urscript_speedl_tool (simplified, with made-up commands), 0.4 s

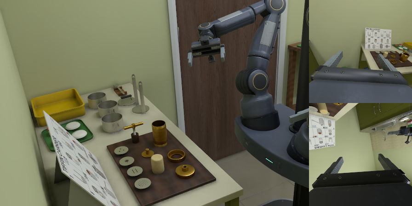R 148 432 1225, -15 21 -97, 98 -12 -18, 110. L 362 511 816, -96 16 -21, -22 -2 98, 110. Base. Camera 786, -4 43 90, 99 10 0

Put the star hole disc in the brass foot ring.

right: speedl(in_tool([0.002, -0.009, -0.003, 0.00, 0.00, 0.00]), a=5)
right: rq_move(0)
left: speedl(in_tool([0.002, 0.006, 0.006, 0.00, 0.00, 0.00]), a=5)
left: rq_move(0)
set_base([0.001, -0.002, 0.000])
